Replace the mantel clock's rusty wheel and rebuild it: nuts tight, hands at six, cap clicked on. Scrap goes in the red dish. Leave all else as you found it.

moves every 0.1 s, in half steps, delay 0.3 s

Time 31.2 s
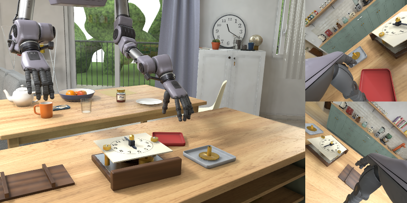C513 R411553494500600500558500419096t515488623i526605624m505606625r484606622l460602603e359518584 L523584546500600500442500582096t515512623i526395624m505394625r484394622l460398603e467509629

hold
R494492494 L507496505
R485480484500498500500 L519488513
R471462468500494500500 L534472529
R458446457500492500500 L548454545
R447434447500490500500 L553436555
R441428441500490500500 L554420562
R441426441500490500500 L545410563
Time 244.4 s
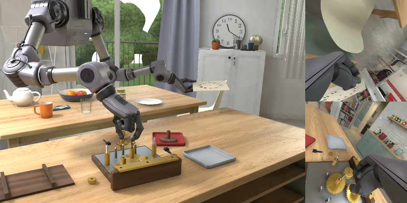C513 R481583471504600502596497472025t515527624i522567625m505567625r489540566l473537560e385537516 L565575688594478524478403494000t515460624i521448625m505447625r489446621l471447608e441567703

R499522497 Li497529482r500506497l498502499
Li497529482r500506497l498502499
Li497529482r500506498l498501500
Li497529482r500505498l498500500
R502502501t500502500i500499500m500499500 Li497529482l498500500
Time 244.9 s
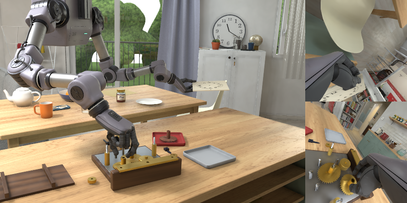C513 R479591464505600502597496475025t515527624i522567625m505567625r489540566l473537560e388539517 L565575688594478524478403494000t515460624i521448625m505447625r489446621l471447608e441567703

R503512499t500505500i500495500m500496500 Li497529482r500506497l498501500
R505522498t500505500 Li497529482r500506497l498501500
R505524498t500505500i500495500m500496500 Li497529482l498501500
R502522501t500504500i500495500m500496500 Li497529482r500506498l498502500
R500512500498498499500t500504500i500495500m500496500 Li497529482r500506498l498502500
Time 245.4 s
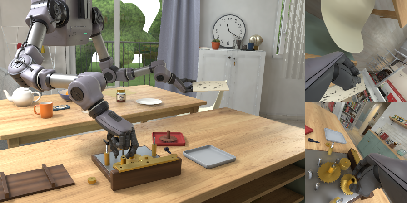C513 R479593464504600502597496475019t515530624i522564625m505564625r489540566l473537560e390540518 L565575688594478524478403494000t515460624i521448625m505447625r489446621l470446608e441567702

Rt500504500i500495500m500496500 Li497529482r500506498l499502500
Ri500499500m500496500 Li497529482r500506497l499502499
Rt501500500m500496501 Li497529482r500506497l499502499
Rt501502499i500498499m500501500 Li497529482r500506497l499502499
Rt501508498i500495499m500498499r500500499l500500499 Li497529482r500505498l498501500
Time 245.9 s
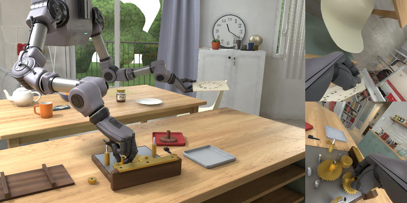C513 R479596464505600501597496476009t515534625i521558626m505558625r489540566l473537560e391541519 L565575688594478524478403494000t515460624i521448625m505447625r489446621l471446608e441567702

Rt501513496i499493498m500497497r500500497l500500497 Li497529482r500505498l498500500
Rm500496498 Li497529482r500505498l498501500
Rt501510497i499493498m500496498r500500497l500500497 Li497529482r500506498l498501500
R500498500m500495498r500500497l500500498 Li497529482r500506498l498501500
R500490500t501510497i499492497l500500498 Li497529482l499501500
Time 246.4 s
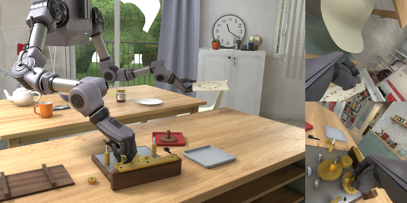C513 R479596464505600501597496476006t515536624i521558626m505557625r489540564l473538558e391541519 L565575688594478524478403494000t515460624i521448625m505447625r489446621l470446608e441567702

R502478501t501511497r500500497l500500498 Li497529482l499502500
R502456501l500501498 Li497529482l499502500
R502442505500496500500t501512496r500501497l500501498 Li497529482l499502499
R505436517502486501500t502513496l500501498 Li497529482l499502499
R508438531502476501500t502514495i499492497m500495497r500501498l500501498 Li497529482l499502499
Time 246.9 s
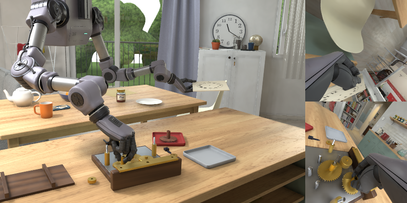C513 R479594464505600501597496476006t514536624i521557625m505557625r489540560l473538554e389539518 L565575688594478524478403494000t515460624i521448625m505447625r489446621l471446608e441567703

R512444538500470500500t502515495m500494497r500501498 Li497529482r500506497l498501500
R512452543500468500500l500501499 Li497529482l498501500
R512456543500468500500t502514495r500501499l500501499 Li497529482r500506497l498501500
R512458543500466500500 Li497529482r500506498l499501500
R512466543502466501500 Li497529482r500506498l499501500
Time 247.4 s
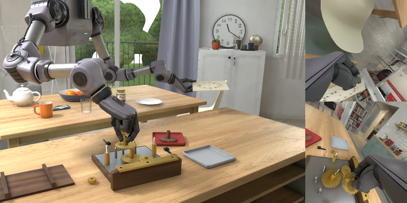C513 R481579470504600502600496492005t514536624i521557625m505557625r488542556l472539551e386532513 L565575688594478524478403494000t515460624i521448625m505447625r489446621l471447608e441567702

R514472545502464501500 Li497529482r500506498l499502500
R515480548502464501500 Li497529482l499502499
R515490548500464500500 Li497529482l499502499
R514506545500466500500 Li497529482r500507497l499502499
R512524543500468500500 Li497529482l499501500
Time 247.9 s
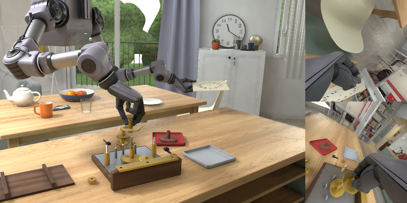C513 R484570482503600503597497523005t514536624i521557625m505557625r488542556l472540551e390531512 L565575688594478524478403494000t515460624i521448625m505447625r489446621l471447608e441567702

R509552535500472500500 Li497529482l498501500
R506572525500480500500 Li497529482r500506497l499501500
R503570516502490501500 Li497529482r500506497l499501500
R502550507 Li497529482r500506497l499501500
R501526498 Li497529482l499502500
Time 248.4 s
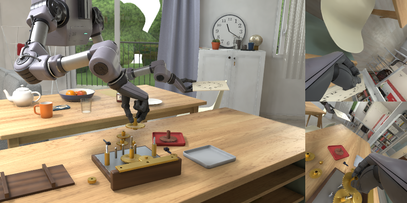C513 R487576492502600503587496549005t514536624i521557625m505557625r488542556l472540551e397538518 L565575688594478524478403494000t515460624i521448625m505447625r489446621l471447608e441567702

R501508498 Li497529482r500506498l499502499
Li497529482r500506498l499502499
Li497529482r500506498l499502499
Li497529482r500506497l499501500
R500502500500498500500 Li497529482l498501500
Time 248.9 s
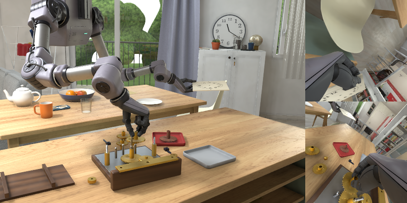C513 R487586494502600504586496551005t514536624i521557625m505557625r488542556l472540551e399541520 L565575688594478524478403494000t515460624i521448625m505447625r489446621l471447607e441567702

R498506499 Li497529482r500506497l499501500
R498508499 Li497529482r500506498l499501500
R500510500 Li497529482r500506498l499501500
R500512500 Li497529482r500506498l499502500
R502512501 Li497529482l499502499
R500510500 Li497529482l499502499
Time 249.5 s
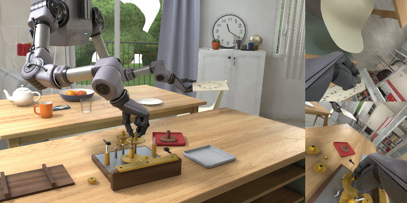C513 R487587494502600504586496552005t514536624i521557625m505557625r488542556l472540551e399541520 L565575688594478524478403494000t515460624i521448625m505447625r489446621l471446608e441567703

R500510500 Li497529482r500507497l499502499
R500512500 Li497529482r500507497l499501500
R502512501 Li497529482l499501500
R502510501 Li497529482r500506497l499501500
R500510500 Li497529482l499502500
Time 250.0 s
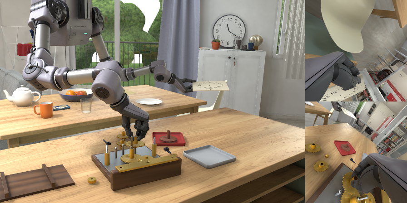C513 R487590494502600504586496552005t514536624i521557625m505557625r488542556l472540551e400542521 L565575688594478524478403494000t515460624i521448625m505447625r489446621l471447608e441567702

R500510500 Li497529482r500506497l499502500
R500512500 Li497529482l499502499
R501510498 Li497529482r500506498l499502499
R500510500 Li497529482m500514493r500506498l499502499
R502510501 Li497529482r500506498l499501500
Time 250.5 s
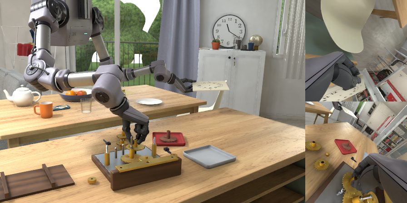C513 R487593494502600504586496552005t514536624i521557625m505557625r488542556l472540551e401543522 L565575688594478524478403494000t515460624i521448625m505447625r489446621l471447608e441567702

R502512501 Li497529482r500506497l499501500
Li497529482l499501500
Li497529482l499501500
Li497529482l499502500
Li497529482l499502499
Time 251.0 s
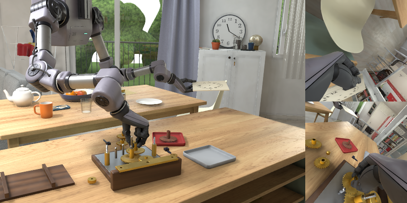C513 R487596494502600504586496552005t514536624i521557625m505557625r488542556l472540551e401544523 L565575688594478524478403494000t515460624i521448625m505447625r489446621l471447608e441567702

R500500500502500501500t502511497i499493498m500496498 Li497529482l499502499
Rt501504499i500498499m500499499 Li497529482r500506498l499502499
Rt500499500i500501500m500501500 Li497529482r500506498l499501500
Li497529482r500506498l499501500
Rt500499500m500501500 Li497529482r500506497l499501500
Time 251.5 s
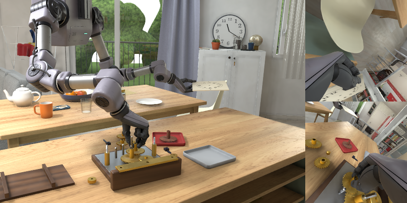C513 R487596494501600505586496551006t515536624i521558626m505557625r488542556l472540551e402544523 L565575688594478524478403494000t515460624i521448625m505447625r489446621l471447608e441567702

Ri500501500m500501500 Li497529482l499502500
Rt500497500i500503500m500503500 Li497529482l499502499
Rt500493500i501508500m500507500r500499503l500499502 Li497529482m500514492l499502499
R500496500m500508500r500499505l500499504 Li497529482r500506498l499502499
R500480500m500505501r500499505l500499505 Li497529482l499501500
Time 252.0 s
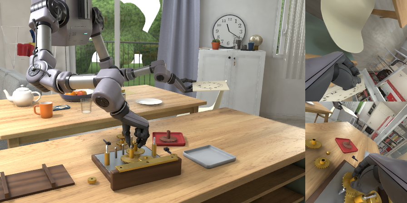C513 R487596494501600505586496552011t514533625i522560626m505560625r488542556l472540551e402544523 L565575688594478524478403494000t515460624i521448625m505447625r489446621l471447608e441567702

R499464502t501498500r500499506l500499505 Li497529482r500506498l498501500
R496462518r500499505l500499504 Li497529482r500506497l499501500
R488468540r500499504l500499503 Li497529482l499502500
R478480573l500499502 Li497529482r500506497l499502500
R472492596 Li497529482r500506498l499502499
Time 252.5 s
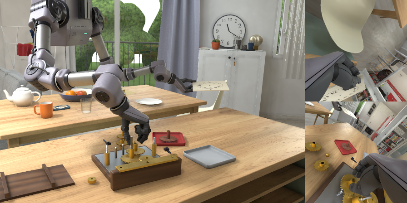C513 R487590495502600505586496552025t515527625i522567626m505567626r489540564l473538557e399543522 L565575687594478524478403494000t515460624i521448625m505447625r489446621l471447608e441567703

R470500614 Li497529482r500506498l499502499
R469506616 Li497529482r500506498l499502499
R470512614 Li497529482r500506497l499501500
R469518612 Li497529482r500506497l499501500
R471524604 Li497529482r500506497l499501500
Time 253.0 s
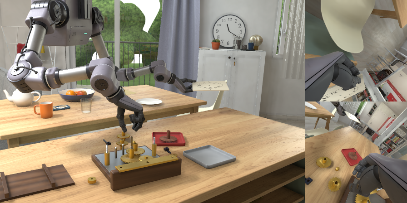C513 R480588519501600504586497551025t515527625i522567626m505567626r489540566l473537559e382546524 L565575688594478524478403494000t515460624i521448625m505447625r489446621l471447608e441567703

R473530592 Li497529482r500506498l499501500
R483536560 Li497529482r500506498l499502500
R492534529 Li497529482r500506498l499502499
R499522508 Li497529482l499502499
Li497529482l499502499
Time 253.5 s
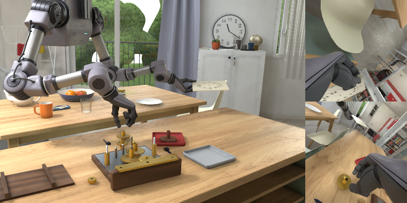C513 R473595543502600505586496551025t515527625i522567626m505567626r489540566l473537559e374558540 L565575688594478524479403494000t515460624i521448625m505447625r489446621l471447608e441567702

Li497529482l499501500
Li497529482r500507497l499501500
R501502498501500498500t500502500i500497500m500497500 Li497529482l499501500
R501512498t500506500i499493500m500494500 Li497529482r500507497l499502500
R501522498m500494500 Li497529482l499502500
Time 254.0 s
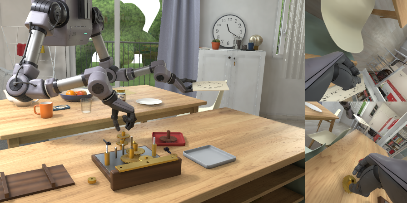C513 R472598544501600505586496552025t515527625i522567626m505567626r489540566l473537559e374559543 L565575688594478524478403494000t515460624i521448625m505447625r489446621l471447608e441567702

R502524501t500505500i499493500m500494500 Li497529482l499502499
R502520501t500505500i499493500m500494500 Li497529482l499503499
Rt500505499i499493499m500494499 Li497529482l499502499
R501504498t500500499i500497499m500493499 Li497529482r500506497l498501500
Rt500505498i500495498m500497498 Li497529482r500506497l498501500
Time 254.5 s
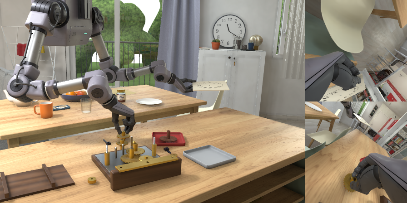C513 R473602544502600505586495552010t515533625i521558626m505558626r489540566l473537559e374561545 L565575688594478524478403494000t515460624i521448625m505447625r489446621l471447608e441567703

Rt501512497i500494498m500497498r500501498l500501498 Li497529482l498501500
Rt501516496i499493498m500496498r500500497l500500497 Li497529482l499502500
Rt501512497i500494498m500496498r500500497 Li497529482l499502499
Rr500500497l500500498 Li497529482r500506498l499502499
Rm500495497r500500497l500500498 Li497529482r500506498l499502499
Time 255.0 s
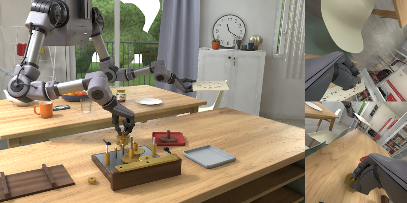C513 R473603544502600505586495551006t515535624i521556626m505556626r489540564l473538557e374561545 L565575688594478524478403494000t515460624i521448625m505447625r489446621l471447608e441567702

Rr500500497l500500498 Li497529482m500514493r500506498l498501500
R500498500 Li497529482r500506497l498501500
R500490500t502511497r500501497l500501498 Li497529482l498501500
R501482498500502500500 Li497529482l498501500
R503472486500512500500 Li497529482l499501500
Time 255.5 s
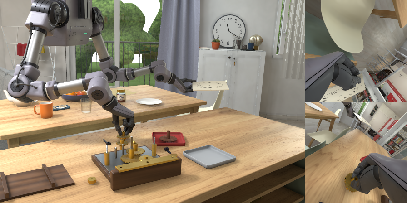C513 R473603544502600505586495551006t514535624i521556626m505556625r489540559l473537554e374561545 L565575688594478524478403494000t515460624i521448625m505447625r489446621l471447608e441567702

R502466471500526500500r500501498l500501498 Li497529482l499502499
R501464456500542500500t502512496i499493497 Li497529482l499502499
R503466444500554500500t503513496i499492498m500495498r500501499 Li497529482l499502499
R505468438498560499500t503515495i499491497m500494498r500501500l500501499 Li497529482r500506498l498501500
R506470434498562499500m500494497 Li497529482r500506498l498500500
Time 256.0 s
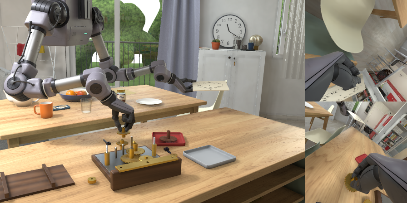C513 R473596538503600505593496536006t515535624i521556626m505556625r488542556l472539551e371557540 L565575688594478524478403494000t515460624i521448625m505447625r489446621l471447607e441567703

R505472434500564500500 Li497529482r500506498l498501500
R505476434500564500500 Li497529482l499501500
R505476432499564502500 Li497529482r500507497l499501500
R506480434497564501500 Li497529482r500507497l499502500
R506482434497564501500 Li497529482r500507497l499502499
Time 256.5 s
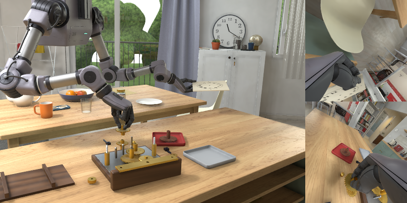C513 R474588522505600503598496483006t515535624i521556626m505556625r488543556l472540551e368553536 L565575688595478524478403494000t515460624i521448625m505447625r489446621l471446608e441567703

R505484434499564502500 Li497529482r500507497l499502499
R505484432499564502500 Li497529482r500507497l499502499
R505488434497564501500 Li497529482l498501500
R506494443497558501500 Li497529482l498500500
R504502448499550502500 Li497529482l498501500
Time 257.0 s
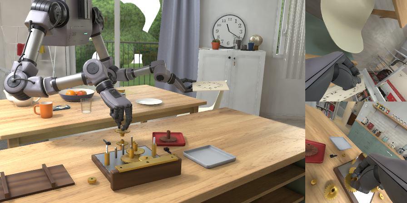C513 R475584504505600500574497432006t515535624i521556626m505556625r488543556l472540551e377557538 L565575688594478524478403494000t515460624i521448625m505447625r489446621l471447607e441567703

R504510465499534502500 Li497529482l499501500
R500518481499518502500 Li497529482l499501500
R499514496 Li497529482l499501500
R500506500500502500500 Li497529482l499502500
Li497529482r500507497l499502500
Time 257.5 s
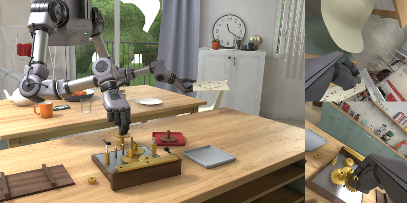C513 R476585493504600498544497411006t515535624i521556626m505556625r488543556l472540551e388560541 L565575688594478524478403494000t515460624i521448625m505447625r489446621l471446608e441567702

Li497529482r500507497l499502499
Li497529482l499502499
Li497529482l499502499
R503500499 Li497529482m500514492l499501500
R505500498499500497500m500495498 Li497529482l499501500
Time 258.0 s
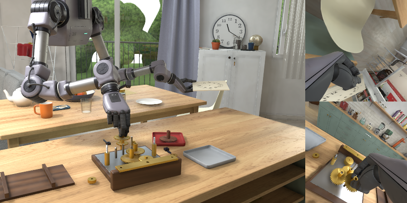C513 R476585493504600498544497410006t515535624i521556626m505556625r488543556l472540551e388560542 L565575688594478524478403494000t515460624i521448625m505447625r489446621l471447608e441567702

R506502496 Li497529482l499501500
R503506497 Li497529482l499501500
R503510499 Li497529482l499501500
R502512501 Li497529482l499501500
R500512500 Li497529482l499502499
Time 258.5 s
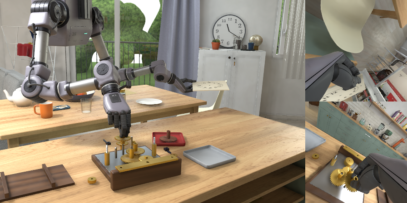C513 R477586493505600498544496410006t515535624i521556626m505556625r488543556l472540551e389560542 L565575688594478524478403494000t515460624i521448625m505447625r489446621l471447608e441567702

R500510500 Li497529482l499502499
R500510500 Li497529482l499502500
R500512500 Li497529482r500506497l499501500
R500512500 Li497529482l499501500
R500512500 Li497529482r500506497l499502499
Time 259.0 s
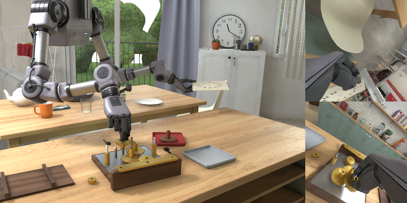C513 R477589493505600498544496410006t515535624i521556626m505556625r488543556l472540551e389561544 L565575688594478524478403494000t515460624i521448625m505447625r489446621l471447608e441567702

R500510500 Li497529482l499502500
R500510500 Li497529482l499501500
R500512500 Li497529482r500506498l499501500
R500514500 Li497529482r500506498l499502499
R501512498 Li497529482l499502499
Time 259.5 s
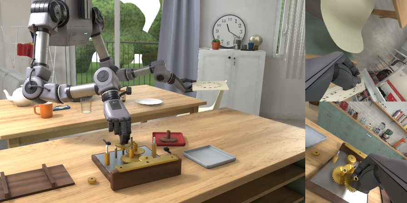C513 R477592493505600498544496410006t515535624i521556626m505556625r488543556l472540551e388562545 L565575688594478524478403494000t515460624i521448625m505447625r489446621l471447608e441567702

R501510498 Li497529482l499502499
R501510498 Li497529482l499501500
R500508500 Li497529482l499501500
Li497529482l499501500
Li497529482r500507497l499502500
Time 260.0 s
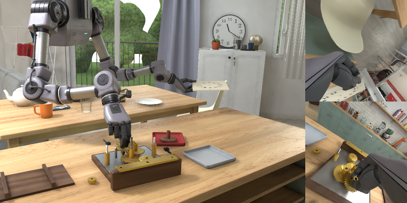C513 R477595493505600498544496410006t515535624i521556626m505556625r488543556l472540551e388562546 L565575688594478524478403494000t515460624i521448625m505447625r489446621l471447608e441567702

Li497529482r500507497l499502500
R501500498t502514496m500496499 Li497529482r500507497l499502499
Rt501506498i500496498m500498499 Li497529482r500507497l499503499
Rt500499500i500501500m500500499 Li497529482r500507497l499502499
Rm500501500 Li497529482l499501500
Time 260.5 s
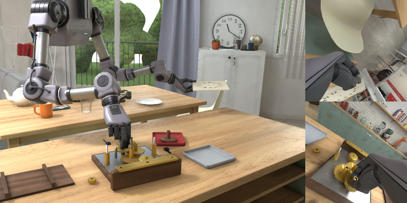C513 R477596493505600498544496410006t515535624i521556626m505556625r488543556l472540551e388562546 L565575688594478524478403494000t515460624i521448625m505447625r489446621l471447608e441567702

Ri500501500m500501500 Li497529482r500506497l499501500
Rt500500499i500501500m500501500 Li497529482l499501500
Rt500499500i500502500m500502500 Li497529482l499502499
Rt500495500i501506500m500506500r500499501l500499501 Li497529482r500506497l499502499
R500498500t500491500i501510500m500509500r500499505l500499504 Li497529482l499501500
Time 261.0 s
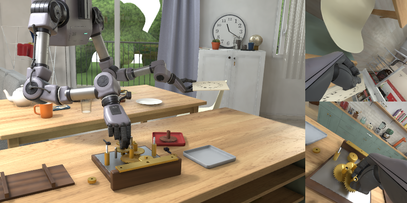C513 R477596493505600498544496410010t515532624i521558626m505558625r488543556l472540551e388562546 L565575688594478524478403494000t515460624i521448625m505447625r489446621l471447608e441567702

R500486500t500494500i501508500r500499505l501498505 Li497529482l498500500
R502468501t500498500i500504500r500499505l501498505 Li497529482l498501500
R500460513t500501500r500499505l500499505 Li497529482r500506498l499502499
R497462533501500498500r500499504 Lt511452465r500506498l499501500
R492480565t500501500r500499503 Li497529482l499501500
R489500591l500500501 Li497529482r500506497l499501500
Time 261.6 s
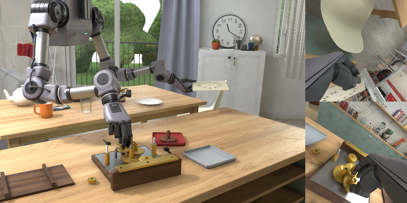C513 R477592493505600497544495410026t515525625i522567626m505567625r489541562l473537556e388562545 L565575688594478524478403494000t515460624i521448625m505447625r489446621l471447608e441567703

R488520604 Li497529483r500507497l499502499
R488536598 Li497529483l499502499
R492542569 Lr500506497l499501500
R495544537 Li497529482r500506497l498501500
R500530511 Li497529482l498501500
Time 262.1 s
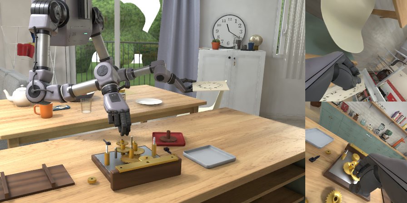C513 R475590512506600498543495410025t515527625i522567626m505567625r489540566l473537559e387569564 L565575688594478524478403494000t515460624i521448625m505447625r489446621l471447608e441567702

R500516500500500500500 Li497529482l499502500
Li497529482r500506498l499501500
R500500500 Lr500506498l499502499
Rt500501500i500497499m500499500 Ll499502499
R502504501t500505500i499493499m500496500 Li497529483l499502499
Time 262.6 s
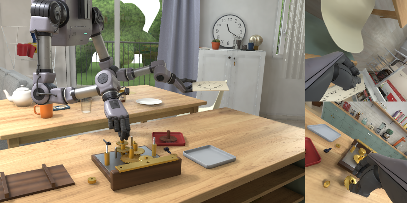C513 R474598519506600497543495410025t515527625i522567626m505567625r489540566l473537559e386570571 L565575688594478524478403494000t515460624i521448625m505447625r489446621l471447608e441567702

R502512501t500505500m500495500 Li497529482l498501500
R502516501t500505500i500495500m500495500 Li497529482l498501500
R500516500t500505500i500496500m500495500 Li497529482l498501500
R500512500t500505500i500496500m500495500 Lr500507497l499501500
Rt500505500i500495500m500495500 Lr500507497l499502500
